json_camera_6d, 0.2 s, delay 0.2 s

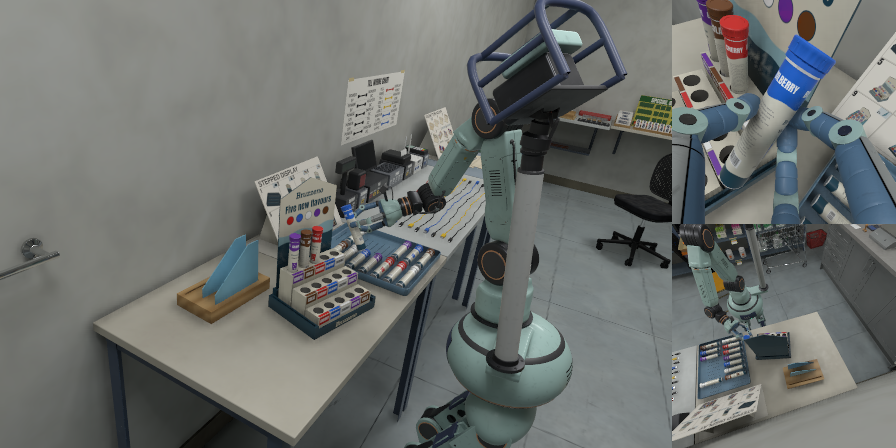R 56 -3 1508, -95 31 1, -3 -12 99, 18, tips 0 -29 148, 7 8 148, -8 8 147. Base. Camera 853, 11 -90 -41
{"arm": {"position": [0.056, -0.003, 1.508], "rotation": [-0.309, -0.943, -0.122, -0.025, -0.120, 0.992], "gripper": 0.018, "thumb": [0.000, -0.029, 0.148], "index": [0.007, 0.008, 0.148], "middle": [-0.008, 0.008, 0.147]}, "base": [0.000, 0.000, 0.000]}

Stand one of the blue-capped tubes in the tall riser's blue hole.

{"arm": {"position": [-0.012, 0.005, 1.475], "rotation": [0.029, -0.925, -0.379, -0.137, -0.379, 0.915], "gripper": 0.003, "thumb": [0.000, -0.002, 0.135], "index": [0.001, -0.010, 0.141], "middle": [-0.004, -0.009, 0.140]}, "base": [0.000, 0.000, 0.000]}
